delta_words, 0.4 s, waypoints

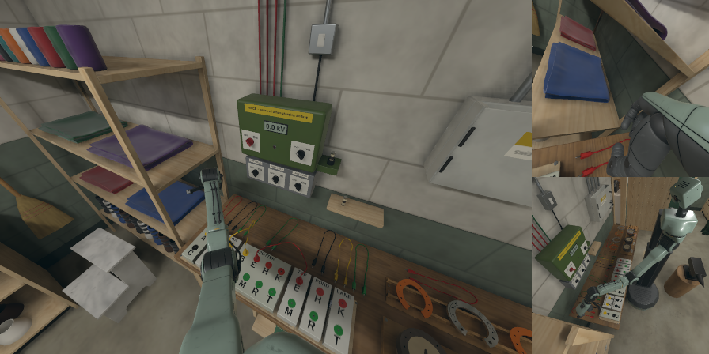R -283 669 673, 2 100 1, -37 0 93, 17, tips 22 31 129, 23 81 130, 8 53 89, -13 48 79. Base. Head -62 38. Camera 839, 0 62 79, 100 0 0

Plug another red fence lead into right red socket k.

R right 2 down 134 away 3 tipaway 0 open 1t500500500i500499501m500500500r500500500 B501500500
